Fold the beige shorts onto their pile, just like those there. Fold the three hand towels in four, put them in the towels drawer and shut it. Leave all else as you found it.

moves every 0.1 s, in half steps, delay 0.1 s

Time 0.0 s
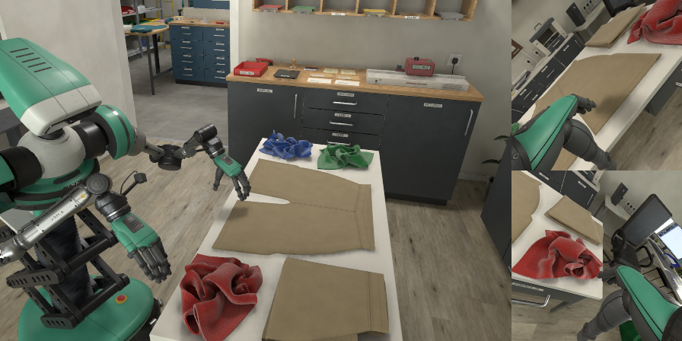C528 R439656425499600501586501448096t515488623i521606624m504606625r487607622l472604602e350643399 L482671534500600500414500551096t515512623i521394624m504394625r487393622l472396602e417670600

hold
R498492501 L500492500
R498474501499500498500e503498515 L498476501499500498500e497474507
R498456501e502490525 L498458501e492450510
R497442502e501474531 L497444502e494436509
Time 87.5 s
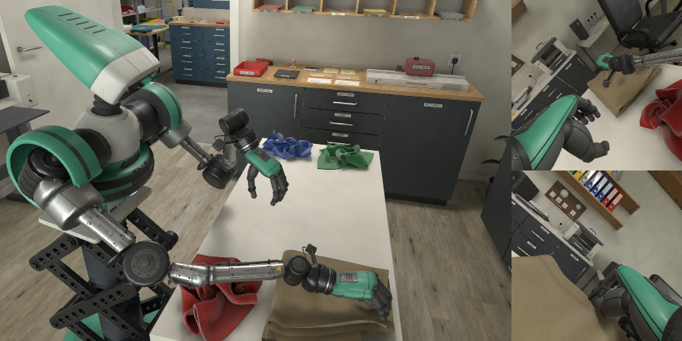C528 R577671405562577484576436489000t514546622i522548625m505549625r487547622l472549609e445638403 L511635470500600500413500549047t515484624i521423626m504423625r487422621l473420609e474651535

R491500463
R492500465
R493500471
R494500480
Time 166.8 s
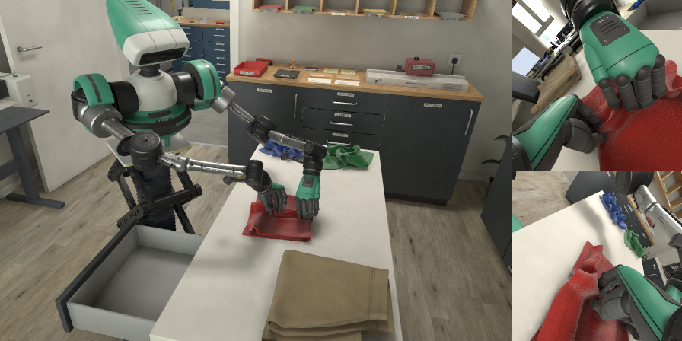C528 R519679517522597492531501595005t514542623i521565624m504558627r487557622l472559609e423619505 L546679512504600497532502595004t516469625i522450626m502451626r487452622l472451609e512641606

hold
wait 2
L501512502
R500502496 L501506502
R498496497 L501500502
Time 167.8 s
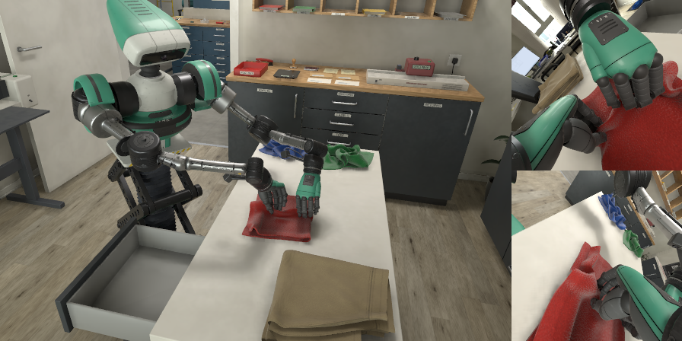C528 R518674517521597492531501595004t514542623i521564624m504559627r487557622l472559609e422616503 L546675512503600497531501595004t516469625i522449626m503451626r487452622l472451609e513640607

R494452502e495466482 L498448501
R494454502r500499500l500499500e495470482 L497452499
R493456500 L494456499500498500500
R493458500499498503500 L493456500
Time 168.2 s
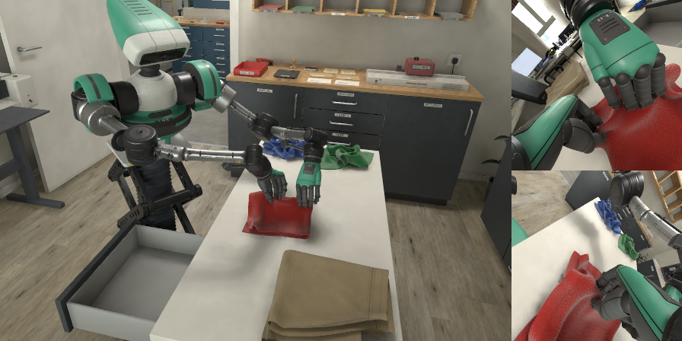C528 R517664517522597492530501595004t513542623i521564624m503559627r487556622l472558609e420610499 L545664513503600497530502595004t516469625i522449626m503451626r487452622l472451609e515637606

R493458500 L493458500
R490462499 L490462499500498500500
R482464495501498502500 L485464495
R476464492t505528486 L477466491501498502500
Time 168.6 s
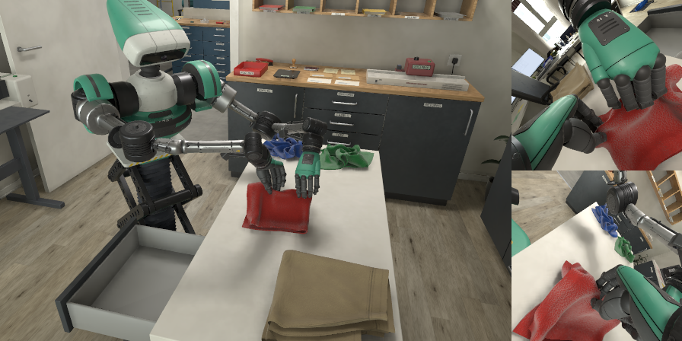C528 R516656517521597492529502596004t513542623i521564624m503559627r487556622l472558609e418606496 L543656512503600497529502596004t516469625i522449626m503451626r487452622l472451609e516635606

R469466489500498504500 L470466486501498502500
R464466485 L465466482500498500500
R458468482499498503500 L458468479500498500500
R453470478499498503500 L454470477500496500500
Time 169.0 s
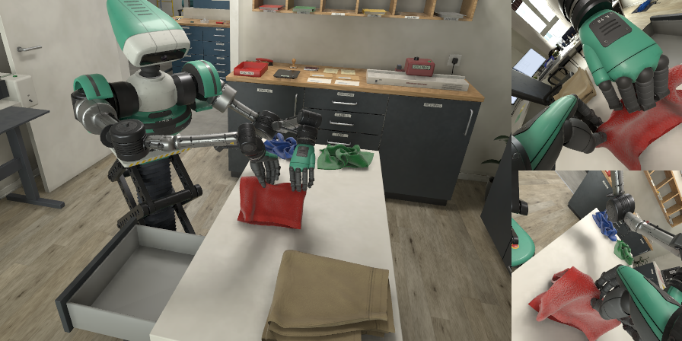C528 R509648514519598492528502596004t514543623i521564624m503559627r487556622l472558609e412604491 L536648509503600498528502596004t516469625i522449626m503451626r487452622l472451609e516634603

R448472474500498504500 L449470473
R446474475500496504500 L447472472500498500500
R448478479 L449478476500498500500
R455482481502498503500 L455484479
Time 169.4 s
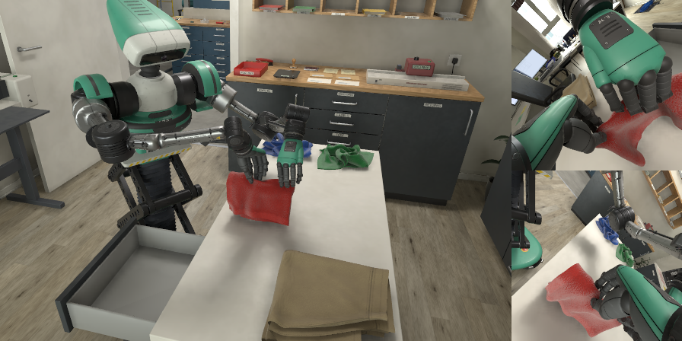C528 R498642508518598492525503597004t514543623i521564624m503559627r487556622l472558609e403603484 L525642503503600498526501597004t516469625i522450626m503451626r487452622l472451609e515634598

R467488486 L469488484
R480494491 L482492490500498500500
R491498497
R497498499
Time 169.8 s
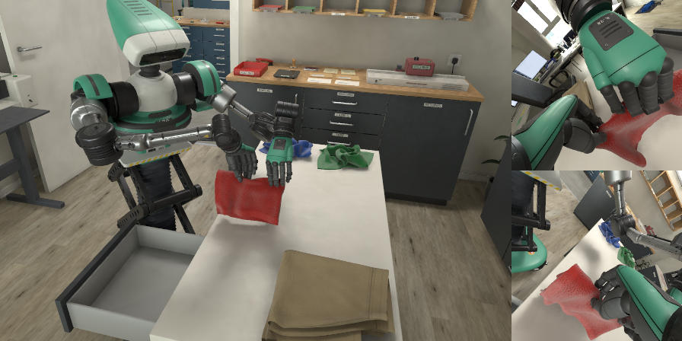C528 R492640506517598493525502597004t514543623i521564624m503559627r487556622l472558609e399603482 L519640500503600498524501597004t516469625i522450626m503451626r487452622l472451609e515634595

hold
R501500502498500501500
R498500501
hold
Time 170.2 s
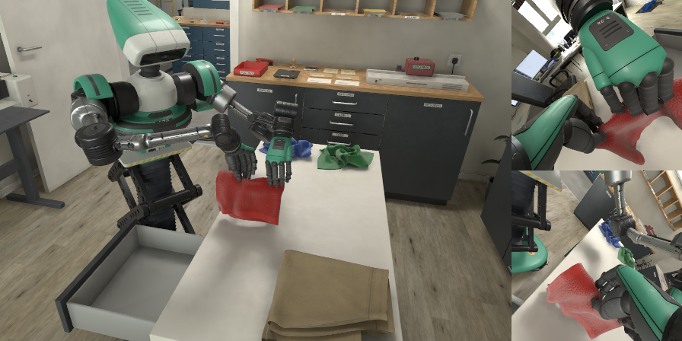C528 R492640506516598493525503597004t514543623i521564624m503559627r487556622l472558609e399603482 L519640500503600498524501597004t516469625i522450626m503451626r487452622l472451609e515634595

hold
hold
hold
hold
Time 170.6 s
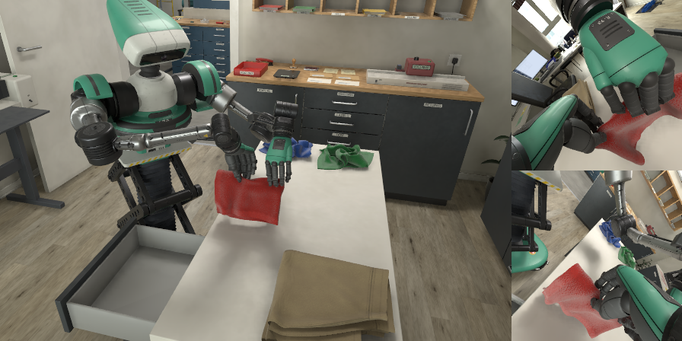C528 R492640506516598493525503597004t514543623i521564624m503559627r487556622l472558609e399603482 L519640500503600498524501597004t516469625i522450626m503451626r487452622l472451609e515634595

hold
hold
hold
hold
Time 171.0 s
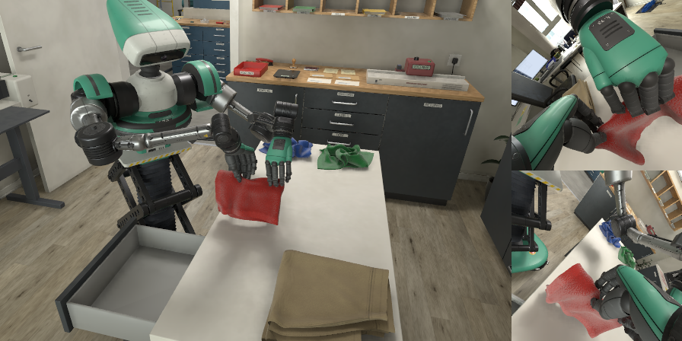C528 R492640506516598493525503597004t514543623i521564624m503559627r487556622l472558609e399603482 L519640500503600498524501597004t516469625i522450626m503451626r487452622l472451609e515634595

hold
hold
hold
hold
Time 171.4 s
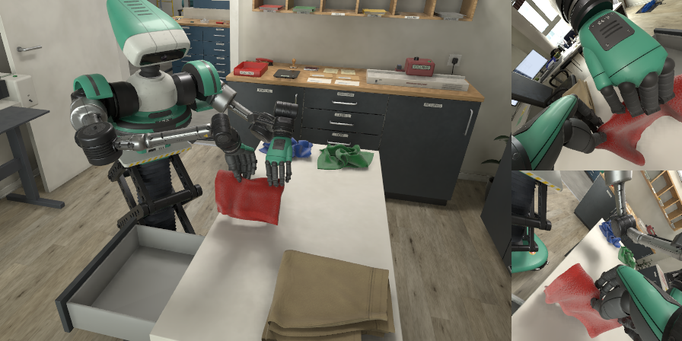C528 R492640506516598493525503597004t514543623i521564624m503559627r487556622l472558609e399603482 L519640500503600498524501597004t516469625i522450626m503451626r487452622l472451609e515634595

hold
hold
hold
hold
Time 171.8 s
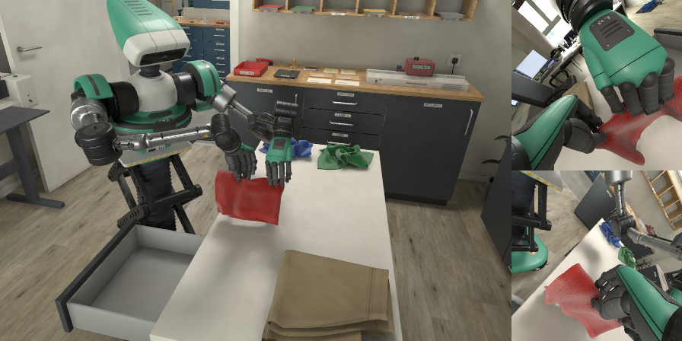C528 R492640506516598493525503597004t514543623i521564624m503559627r487556622l472558609e399603482 L519640500503600498524501597004t516469625i522450626m503451626r487452622l472451609e515634595

hold
hold
hold
hold
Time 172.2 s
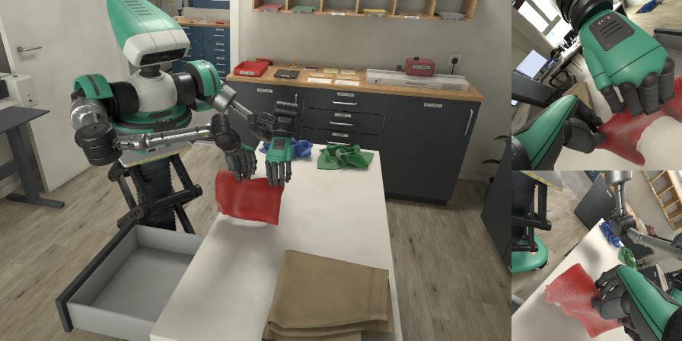C528 R492640506516598493525503597004t514543623i521564624m503559627r487556622l472558609e399603482 L519640500503600498524501597004t516469625i522450626m503451626r487452622l472451609e515634595

hold
hold
hold
hold
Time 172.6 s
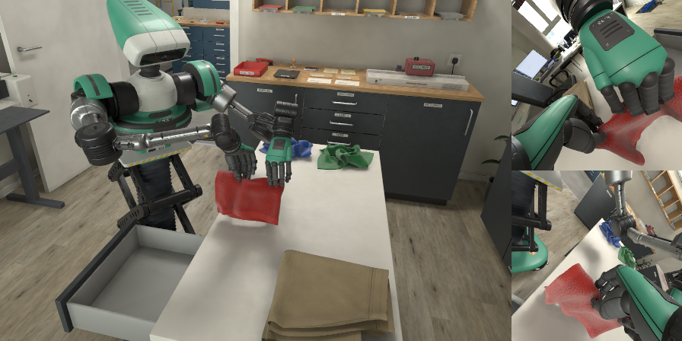C528 R492640506516598493525503597004t514543623i521564624m503559627r487556622l472558609e399603482 L519640500503600498524501597004t516469625i522450626m503451626r487452622l472451609e515634595

hold
hold
hold
hold
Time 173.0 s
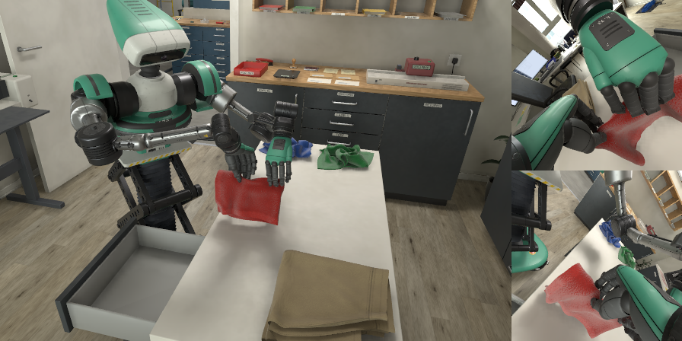C528 R492640506516598493525503597004t514543623i521564624m503559627r487556622l472558609e399603482 L519640500503600498524501597004t516469625i522450626m503451626r487452622l472451609e515634595

hold
R496500500 L497500499
R488500500 L490500499
R477500498 L479500497
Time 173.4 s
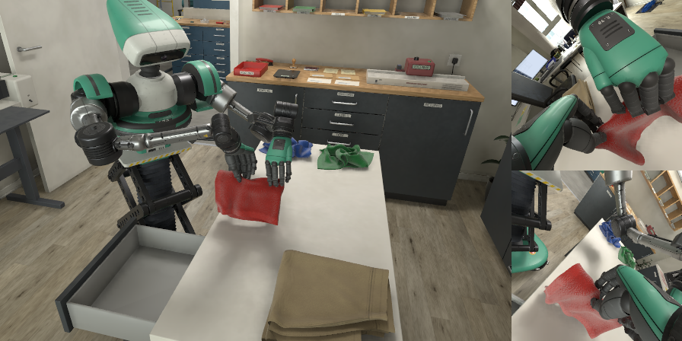C528 R491640506516598493525503597004t514543623i521564624m503559627r487556622l472558609e398603482 L518640500503600498524501597004t516469625i522450626m503451626r487452622l472451609e514634595

R466498496 L468500494499500498500
R455498493e458498482 L457500492
R446500490e448498481 L446500490
R435500487e440502481 L435500487
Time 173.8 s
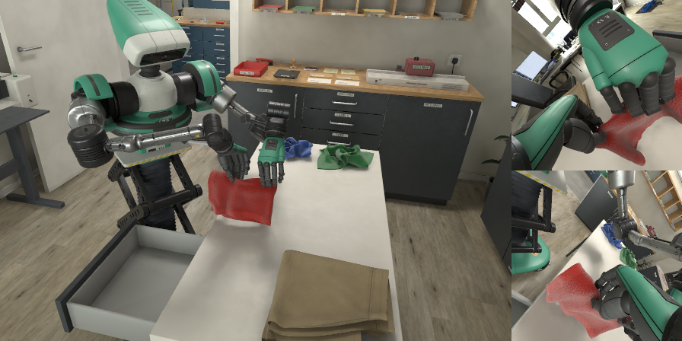C528 R483640504516598492525503597004t514543623i521564624m503559627r487556622l472558609e389603478 L511640499504600497524502597004t516469625i522449626m503451626r487452622l472451609e513635594

R429498486e434502483 L430498483499500498500
R427500483e431504485 L426500481
R428500480e431502489 L428500480499500498500
R429500479 L429500479
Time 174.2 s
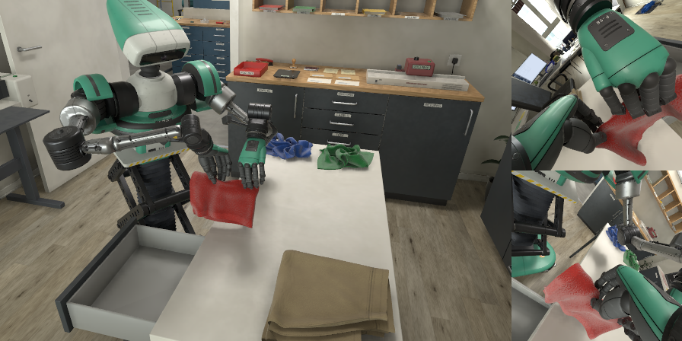C528 R469640501517598492525503597004t514543623i521564624m503559627r487556622l472558609e374604475 L496640495504600497524502597004t516469625i522450626m503451626r487452622l472451609e510637589

R431498478 L430498476501500497500
R433500477 L432500475
R434500476 L433500474499500498500
R438498473 L437500472
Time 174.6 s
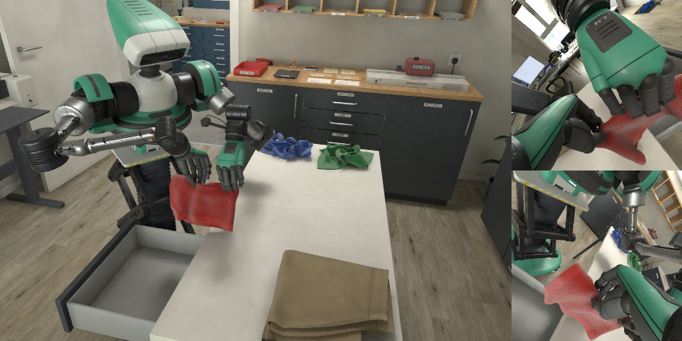C528 R454640496517598493525503597004t514543623i521564624m503559627r487556622l472558609e360604475 L481640490506600497524501597004t516469625i522450626m503451626r487452622l472451609e505637581

R439498472e443492508 L438500471499500498500
R441500471 L440498470
R442500469 L442498469499500498500e485482465
R443502467 L443502467499500498500e490474466
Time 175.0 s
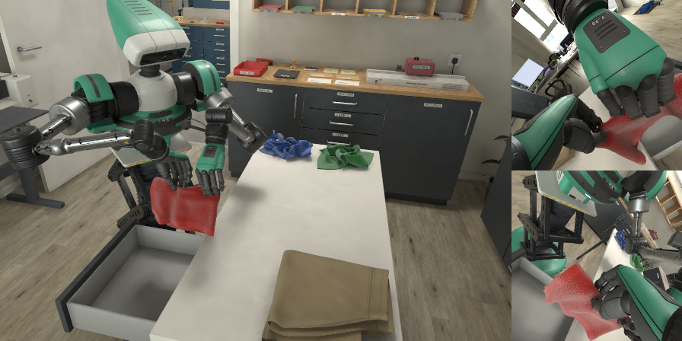C528 R441640490517598493525503597004t514543623i521564624m503559627r487556622l472558609e348604477 L468640483507600497524501597004t516469625i522450626m503451626r487452622l472451609e500635573

R444502465 L445502466e483478466
R443508463501500502500 L443508463499500498500
R442518459 L442516459
R442526454499500503500 L442526454
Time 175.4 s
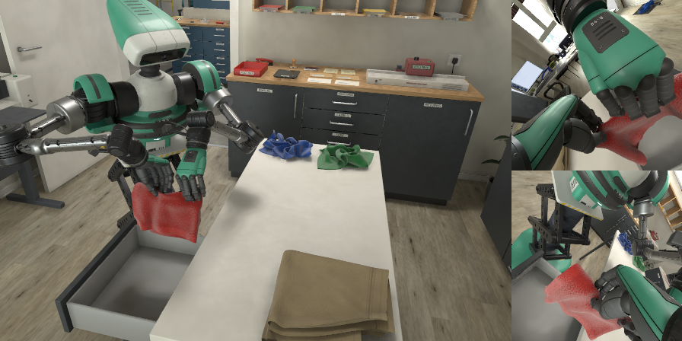C528 R429642482516598493525503597004t514543623i521564624m503559627r487556622l472558609e338603481 L456642475508600497524501597004t516469625i522450626m503451626r487452622l472451609e494632565

R444532453 L444532453
R449538454499500503500 L449538454499500498500e472484471
R456540454 L456540457e485470474
R467542459 L467542459497500499500e492466477
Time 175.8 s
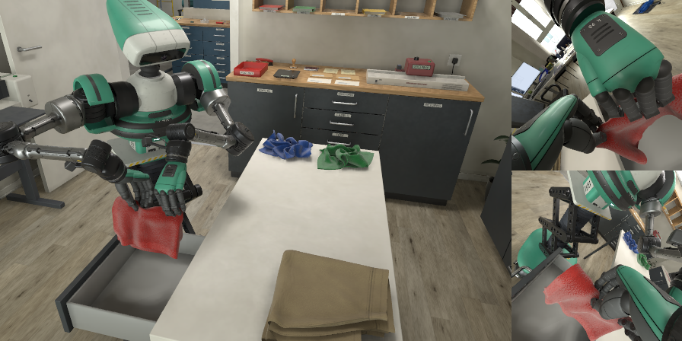C528 R417649472515599493525503597004t514543623i521564624m503559627r487556622l472558609e332604484 L444649465509600497524501597004t516469625i522450626m503451626r487452622l472451609e487628558

R476542463499500503500 L476544463e493466481
R484544468 L485548469e492470484
R489546472 L490550473e493474485
R491554475 L493554474500500500500e491478487
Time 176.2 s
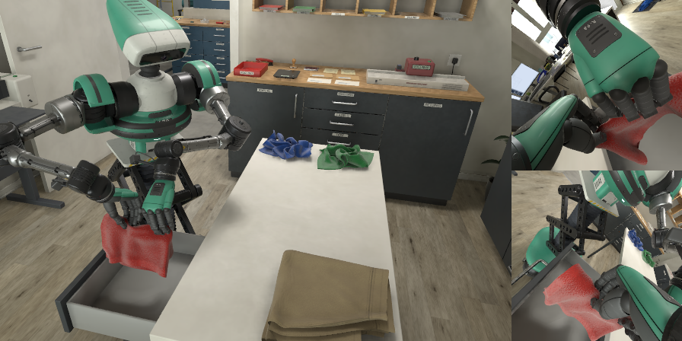C528 R412659464514599493525503597004t514543623i521564624m503559627r487556622l472558609e332606484 L439659458510599496524502597004t516469625i522450626m503451626r487452622l472451609e485621554

R492556477500500500500 L494558475e486482485
R495554482 L495556482e486486490
R496548486 L497550488e486494493
R496540491 L499540491e488502496
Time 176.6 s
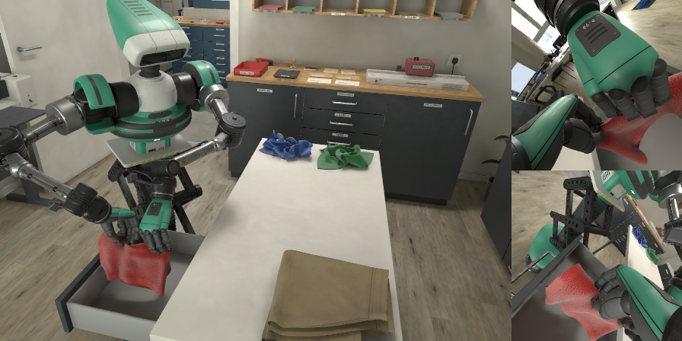C528 R411671459515599494525502597004t514543623i521564624m503559627r487556622l472558609e334609483 L438671453510599496524501597004t516469625i522450626m503451626r487452622l472451609e481619551

R498532494 L498532494
R500522496 L500522496
R499512498 L501514497
R498504501
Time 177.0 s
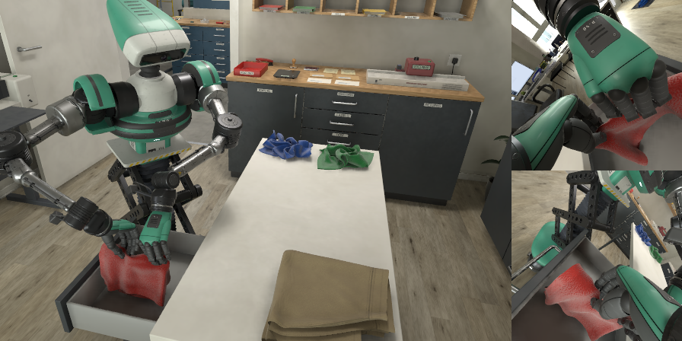C528 R411677458515599494525503597004t514543623i521564624m503559627r487556622l472558609e336611483 L437677451510599496524501597004t516469625i522450626m503451626r487452622l472451609e479620551

hold
hold
hold
hold
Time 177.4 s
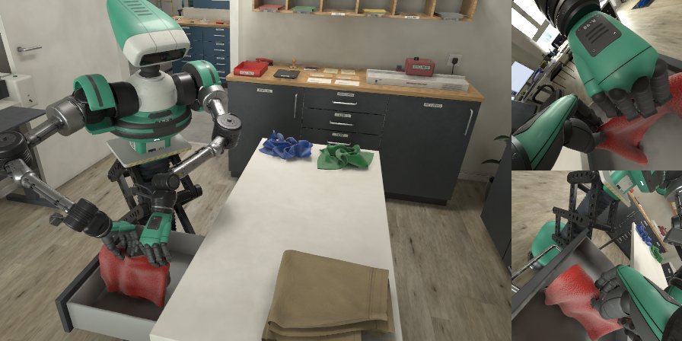C528 R410678458515599493525503597004t514543623i521564624m503559627r487556622l472558609e335611483 L437678451510599496524502597004t516469625i522450626m503451626r487452622l472451609e479620551

hold
hold
hold
hold
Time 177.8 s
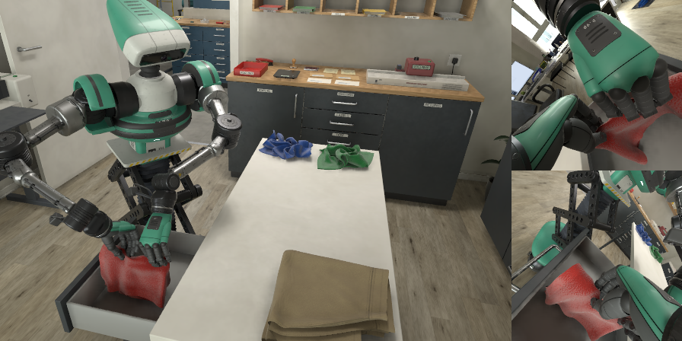C528 R410678458515599493525503597004t514543623i521564624m503559627r487556622l472558609e335611483 L437678451510599496524502597004t516469625i522450626m503451626r487452622l472451609e479620551

hold
hold
hold
hold
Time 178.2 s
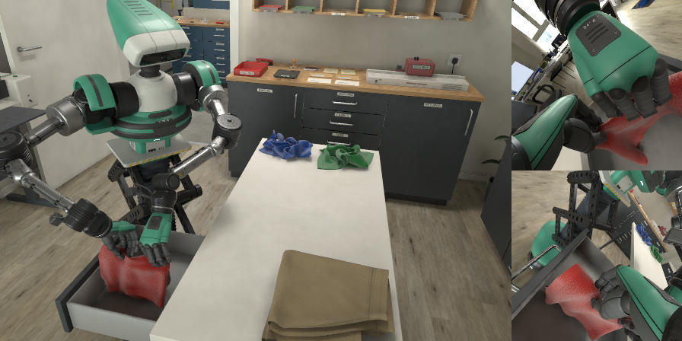C528 R410678458515599493525503597004t514543623i521564624m503559627r487556622l472558609e335611483 L437678451510599496524502597004t516469625i522450626m503451626r487452622l472451609e479620551

hold
hold
hold
hold
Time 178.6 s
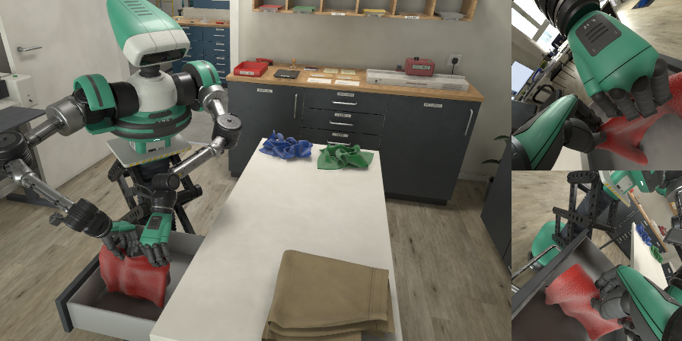C528 R410678458515599493525503597004t514543623i521564624m503559627r487556622l472558609e335611483 L437678451510599496524502597004t516469625i522450626m503451626r487452622l472451609e479620551

hold
hold
hold
hold
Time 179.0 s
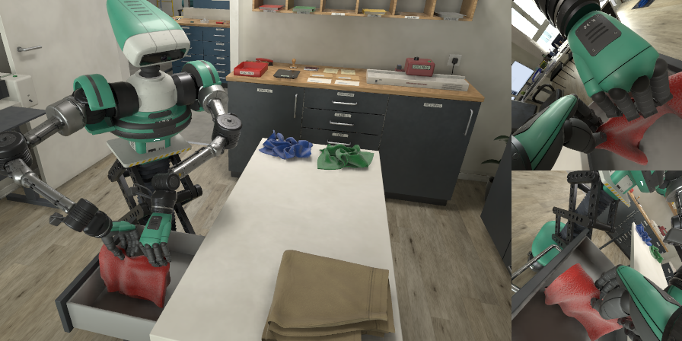C528 R410678458515599493525503597004t514543623i521564624m503559627r487556622l472558609e335611483 L437678451510599496524502597004t516469625i522450626m503451627r487452622l472451609e479620551

R500498504 L500500504
R502498511 L502498511
R505498518 L506498517
R506498525 L509498525
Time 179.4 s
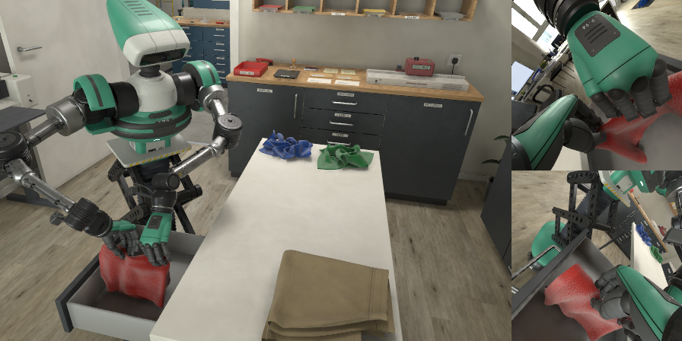C528 R411678459514599493525503597004t514543623i521564624m503559627r487556622l472558609e335611483 L438678453510599496524502597004t516469625i522450626m503451626r487452622l472451609e482621552

R510498534 L509498537
R511498543e491490504 L512498545
R514498551 L515498550
R515496557 L515498557
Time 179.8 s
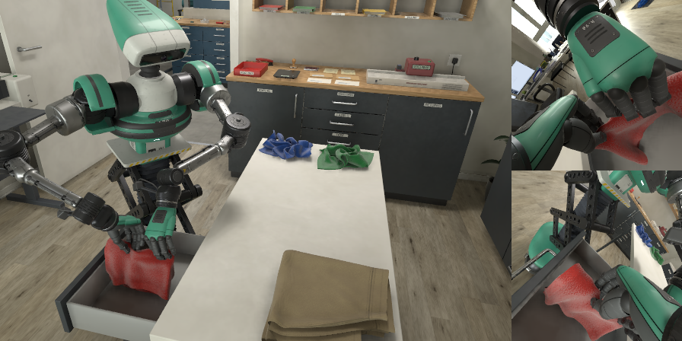C528 R413677467514599493525503597004t514543623i521564624m503559627r487556622l472558609e333610484 L440677461510599496524502597004t516469625i522450626m503451627r487452622l472451609e490622557

R516498561 L517498560
R515498560 L517498560
R515498560 L516498559e544498536
R513498558 L515498557e542496535
